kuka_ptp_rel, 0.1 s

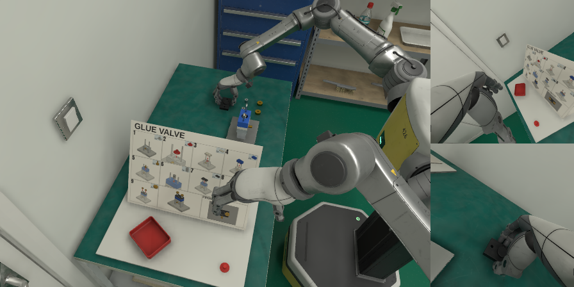R joints 91 65 -112 83 -98 27 -129, 716 -300 17, 0 9 -100, 100 -1 0, 43, tips 14 20 134, 25 79 135, 6 79 135, -11 79 131. L joints 127 104 -94 120 99 -78 42, 527 421 414, 0 0 -100, -100 0 0, 104, tips 9 10 133, 25 -112 135, 7 -113 135, -11 -113 131. Torso joints 642. Base. Camera 537 730 963, 13 -63 -77, -97 -23 2

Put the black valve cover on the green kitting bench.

R: PTP_REL {A1 1.38, A2 0.47, A3 -0.75, A4 0.42, A5 1.38, A6 0.31, A7 -0.86}
R: GRIP(50.3)
R: SET_middle({middle_x 0.0, middle_y 0.9, middle_z -0.5})
R: SET_ring({ring_x 0.0, ring_y 1.4, ring_z 0.0})
L: PTP_REL {A1 -0.01, A2 0.05, A3 -0.01, A4 0.06, A5 -0.01, A6 0.02, A7 0.01}
